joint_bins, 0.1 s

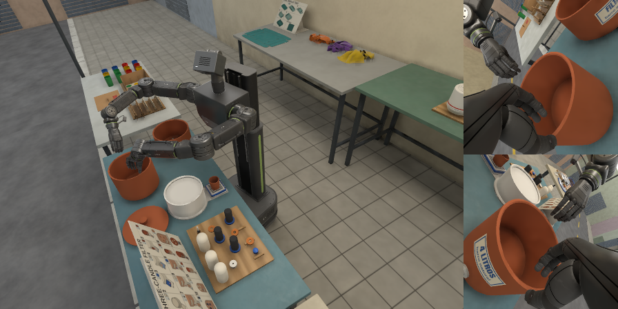R joints 102 64 -102 85 124 -59 -73, 567 -308 942, 27 -3 -96, 17 99 1, 28, tips 12 19 104, 18 60 105, 3 60 105, -11 60 102, -23 61 92. L joints 100 14 -101 74 116 -47 -49, 576 -79 939, 27 -3 -96, 11 99 0, 28, tips 13 -19 104, 18 -59 106, 3 -60 105, -10 -60 102, -24 -62 92. Torso joints 632. Base. Camera 823 1033 1858, -46 -60 -66, -73 68 -11

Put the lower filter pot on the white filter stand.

126 127 129 126 128 128 124 89 128 128 128 128 128 128 128 128 128 128 128 128 128 128 128 127 127 127 126 127 129 128 88 128 128 128 128 128 128 128 128 128 128 128 128 128 128 128 128 128 128 128
